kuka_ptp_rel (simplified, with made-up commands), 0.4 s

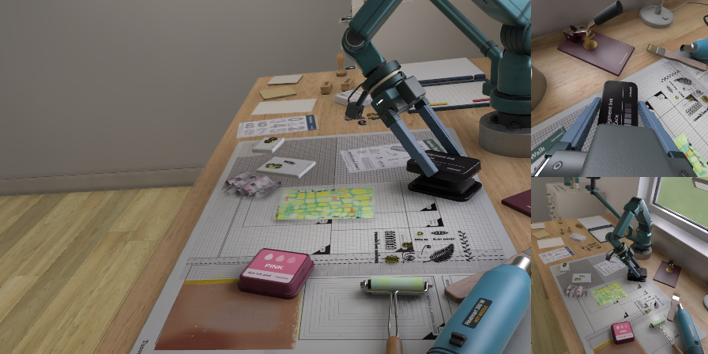R joints 2 40 92 37 74 -138, 237 93 58, -30 58 -76, 89 45 0, 68. Camera 712 775 412, -24 -88 -40, -94 31 -12

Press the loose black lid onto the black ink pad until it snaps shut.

PTP_REL {A1 -0.18, A2 1.49, A3 0.11, A4 0.08, A5 -1.07, A6 -1.27}
GRIP(58.1)
